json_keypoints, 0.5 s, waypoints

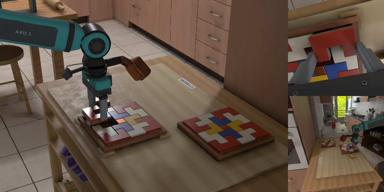R 665 100 63, 0 0 -100, -35 94 0, 76. Camera 639 -1027 704, 13 87 -47, 99 -15 0
{"arm": {"points": [664.9, 100.4, 183.0, 681.8, 55.2, 63.1, 648.2, 145.4, 63.0]}}

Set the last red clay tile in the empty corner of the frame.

{"arm": {"points": [664.7, 100.5, 172.2, 680.0, 58.4, 52.2, 649.4, 142.3, 52.1]}}
